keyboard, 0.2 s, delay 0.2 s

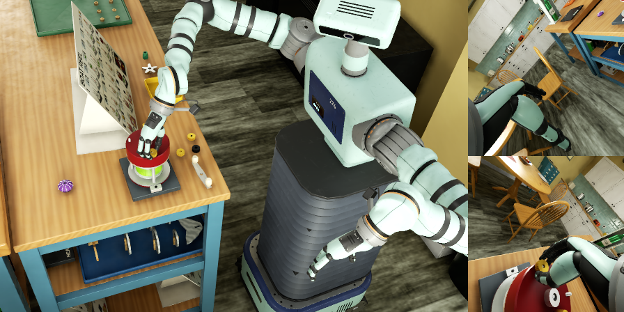R -138 1036 975, 0 100 0, -60 0 -80, 18, tips 12 26 103, 20 57 105, 5 56 105. L 277 940 585, 0 100 0, 92 0 39, 81, tips 13 10 103, 18 -89 104, 3 -90 105. Base. Camera 1188, 6 73 68, 100 -8 0

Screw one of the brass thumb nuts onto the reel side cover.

R> s1 e12 x18 thumb 1 1 -1 middle -1 -1 0
